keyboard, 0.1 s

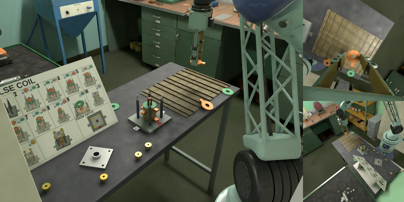R 227 532 1189, 1 100 2, 39 -2 92, 56. Base. Camera 693, 0 55 83, 100 0 0

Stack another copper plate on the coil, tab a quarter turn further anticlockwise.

> a12 r3 s14 q3 x10
